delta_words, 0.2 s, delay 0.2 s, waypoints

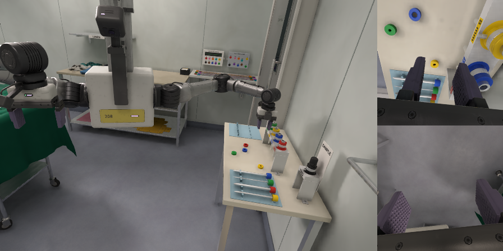R -395 279 549, 0 100 0, -98 0 -19, 94. L 442 479 1054, 1 100 -1, 99 -1 -16, 42. Base. Camera 1464, 3 43 90, 100 -7 0

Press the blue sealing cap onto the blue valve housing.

R down 1 L left 51 down 75 away 29 tipaway 0 close 1 B499500500
